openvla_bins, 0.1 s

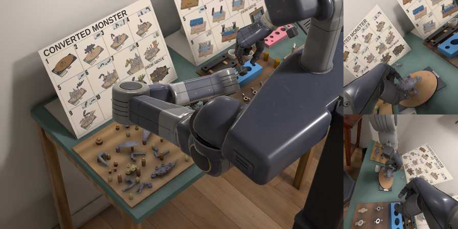R 235 -166 1756, -2 68 73, -98 13 -15, 8, tips 15 30 125, 15 62 125, 6 44 75, -10 40 66, -22 39 60. L 78 -20 1753, -2 67 75, 67 56 -49, 16, tips 16 -26 124, 15 -69 125, 6 -45 63, -10 -43 56, -22 -42 50. Base. Camera 1345, 1 -68 -73

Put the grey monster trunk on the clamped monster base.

128 128 128 128 128 128 20 128 128 128 128 128 128 128 128 128 128 128 128 128 128 128 128 128 129 128 128 128 4 128 128 128 128 128 128 128 128 128 128 128 128 128 128 128 128 128 128
